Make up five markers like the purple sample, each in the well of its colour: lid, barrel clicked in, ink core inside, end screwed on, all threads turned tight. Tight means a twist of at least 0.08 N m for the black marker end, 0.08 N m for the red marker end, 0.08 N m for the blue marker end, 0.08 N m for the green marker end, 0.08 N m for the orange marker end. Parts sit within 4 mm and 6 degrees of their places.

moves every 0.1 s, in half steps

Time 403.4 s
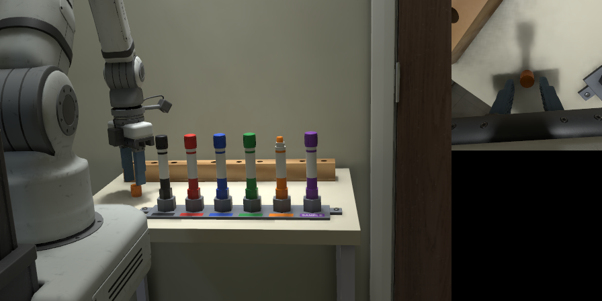C513 R446584534501600500565500424037e441448484

R501534498
R500522500
R500512500
R500506500500500500479
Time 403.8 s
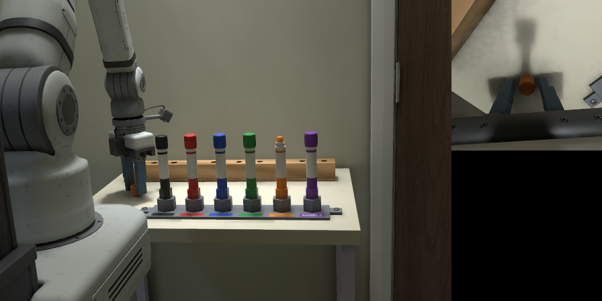C513 R447590534501600500565500424037e441451488

hold
hold
R500498500
hold
hold
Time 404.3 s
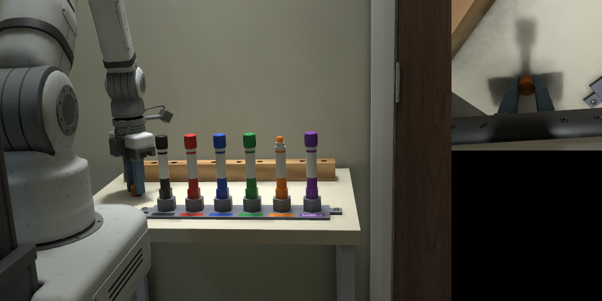C513 R447590534501600500565500424021e441451488

R500490500500490500493
R503474499500470500504
R511450493500448500500
R525428485499430502500
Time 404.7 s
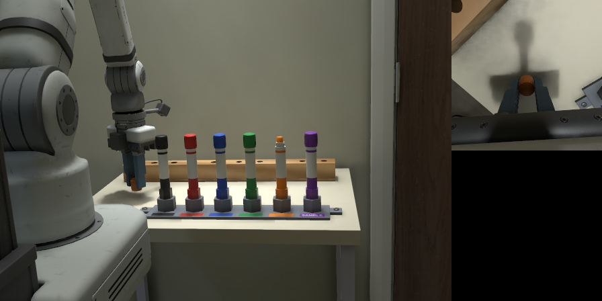C513 R447587534501600500575500433021e441448485

R545414476499420502500
R562414468500416500500
R573422460500414500500
R582432458500414500500
